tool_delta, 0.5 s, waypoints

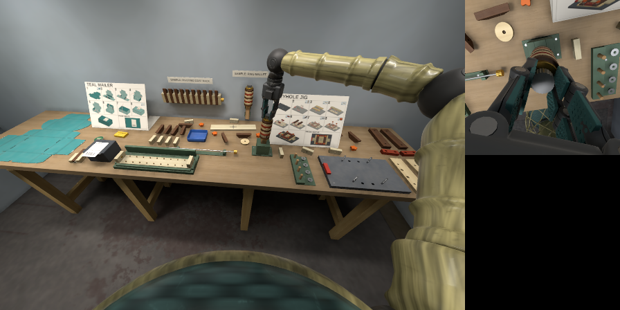R 178 403 706, 0 100 0, 84 0 -55, 26. Base. Camera 656, 0 70 72, 100 0 0

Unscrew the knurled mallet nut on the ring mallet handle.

R499500498500500410513 B500500500
